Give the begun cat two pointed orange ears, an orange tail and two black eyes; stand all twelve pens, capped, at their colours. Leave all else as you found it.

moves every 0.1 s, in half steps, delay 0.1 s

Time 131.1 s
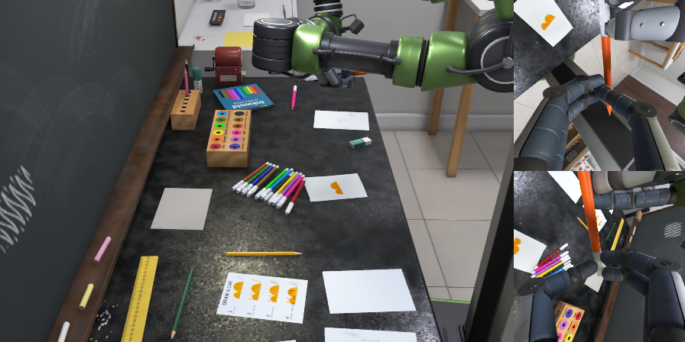C533 R524620519472558424450423460003t500489629i512510630m488510630e618577553 L539614507552573543535435567000t500501642i512498645m488498645e586578444

Lt500480485i500519488m500519489
Rt500501500m500499500 Lt500486490i500514492m500513493
Rt500499500i500499500m500499500 Lt500491494i500509496m500509496
Rt500498500i500502500m500502500 Lt500497497i500504498m500504498
Rt500497500i500503500m500503500 Lt500502501i500499501m500499501
Rt500492500i500508500m500508500 Lt500507503i500495502m500494502
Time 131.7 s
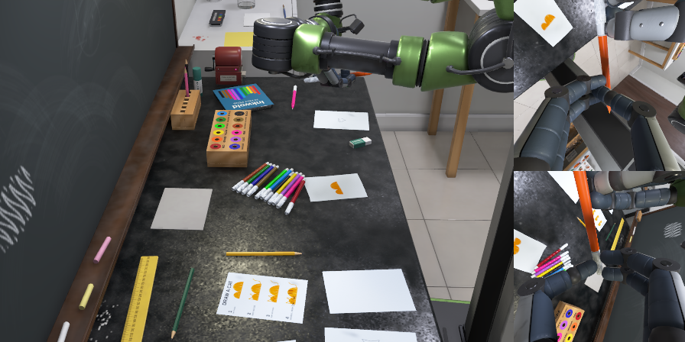C533 R525620519472558424450423460004t500489629i512509630m488510630e618577553 L539614507552573543535435567000t500499640i512499644m488499644e586578444

Ri500507501m500507501 Li500495502
Lt500506502
Li500496501
Lm500497501
Rm500501500
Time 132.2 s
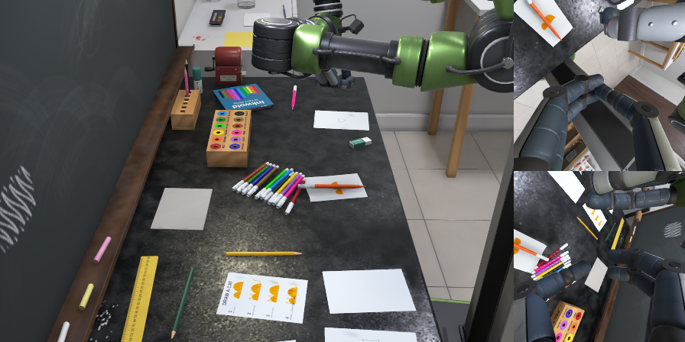C533 R524620519472558424450423460019t500481629i512517630m488517630e618577553 L539614507552573543535435567000t500504642i512496646m488494646e586578444

R503498502i500501500 Lt500496499i500504499m500504499
R505494506 Lt500484491i500514493m500514493
R508490513 Lt500504502i500500501m500500501
R509484519 Lt500504503m500499502
R511482525498502499500 L501502498500498500500
